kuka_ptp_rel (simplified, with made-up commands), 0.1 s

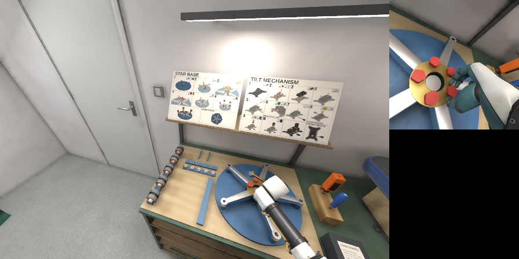R joints -7 33 97 -1 -71 65, 382 -488 114, 0 0 -100, 57 -82 0, 29, tips 15 24 124, 24 69 125, 6 69 125, -10 41 66, -21 39 59. Torso joints 437. Base. Head -13 35. Camera 76 -25 817, 80 -18 -58, -22 -98 0

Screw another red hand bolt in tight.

GRIP(20.3)
SET_thumb({thumb_x -0.1, thumb_y 2.5, thumb_z 0.0})
SET_index({index_x 0.0, index_y -2.5, index_z 0.0})
SET_middle({middle_x 0.0, middle_y -2.5, middle_z 0.0})
